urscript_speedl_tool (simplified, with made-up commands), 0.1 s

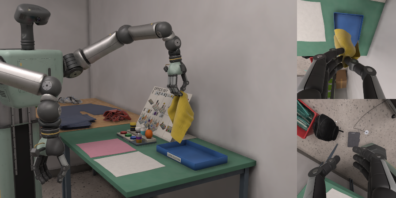R -326 461 1105, 1 100 0, -97 1 26, 33, tips 0 -26 145, 23 24 147, 0 25 147, -23 24 147. L 155 240 1616, 17 98 -2, 85 -14 51, 0, tips 0 4 142, 23 -14 147, 0 -13 148, -23 -14 146. Base. Camera 566, 0 17 99, 100 0 0

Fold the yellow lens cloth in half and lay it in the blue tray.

right: speedl(in_tool([0.000, 0.000, 0.000, 0.00, 0.00, 0.00]), a=5)
right: rq_move(186)
right: set_thumb([0.000, 0.000, 0.000])
right: set_index([0.000, 0.000, 0.000])
right: set_middle([0.000, 0.000, 0.000])
right: set_ring([0.000, 0.000, 0.000])
left: speedl(in_tool([0.000, 0.000, 0.000, 0.00, 0.00, 0.00]), a=5)
left: rq_move(255)
left: set_thumb([0.000, 0.000, 0.000])
left: set_index([0.000, 0.000, 0.000])
left: set_middle([0.000, 0.000, 0.000])
left: set_ring([0.000, 0.000, 0.000])
set_base([0.000, 0.000, 0.00])
